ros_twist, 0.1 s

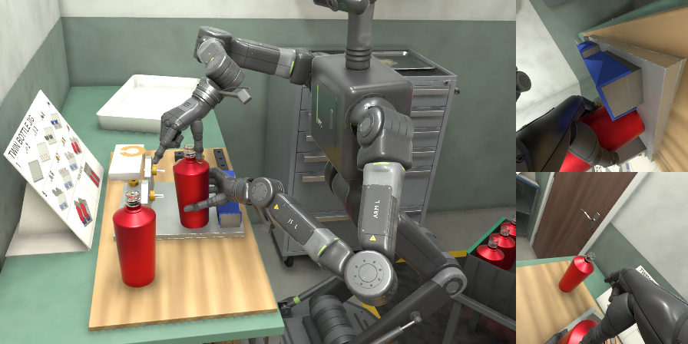R 484 128 240, 18 10 -98, 86 47 21, 72, tips 15 -12 123, 15 106 124, 6 44 74, -10 40 66, -22 39 59. L 452 75 98, 95 -13 -30, 14 99 3, 70, tips 16 -3 125, 21 -89 128, 4 -85 126, -13 -89 121, -27 -98 106. Base. Camera 554 1194 762, -21 -86 -46, -98 21 5

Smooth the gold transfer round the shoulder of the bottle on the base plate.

right_twist: {linear: {x: -0.001, y: -0.002, z: -0.045}, angular: {x: 0.00, y: 0.00, z: 0.00}}
right_gripper: {position: 0.072}
right_thumb: {thumb_x: 0.000, thumb_y: 0.000, thumb_z: 0.000}
right_index: {index_x: 0.000, index_y: 0.000, index_z: 0.000}
right_middle: {middle_x: 0.000, middle_y: 0.000, middle_z: 0.000}
right_ring: {ring_x: 0.000, ring_y: 0.000, ring_z: 0.000}
right_little: {little_x: 0.000, little_y: 0.000, little_z: 0.000}
left_twist: {linear: {x: 0.000, y: 0.000, z: 0.000}, angular: {x: 0.00, y: 0.00, z: 0.00}}
left_gripper: {position: 0.056}
left_thumb: {thumb_x: 0.000, thumb_y: 0.000, thumb_z: 0.000}
left_index: {index_x: 0.000, index_y: -0.014, index_z: 0.010}
left_middle: {middle_x: 0.000, middle_y: 0.000, middle_z: 0.000}
left_ring: {ring_x: 0.000, ring_y: 0.022, ring_z: 0.000}
left_little: {little_x: -0.010, little_y: 0.001, little_z: -0.001}
cmd_vel: {linear: {x: 0.000, y: 0.000}, angular: {z: 0.00}}
